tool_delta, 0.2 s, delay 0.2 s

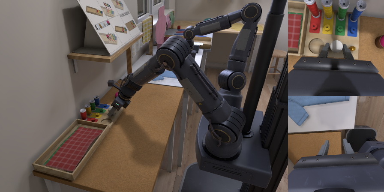R 239 513 1230, -9 100 3, 95 9 -29, 46. L -173 610 911, -55 82 17, 29 0 96, 44. Base. Camera 1405, -1 50 87, 100 1 0

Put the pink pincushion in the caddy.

R500500500 L501501483500500500500 B500500500
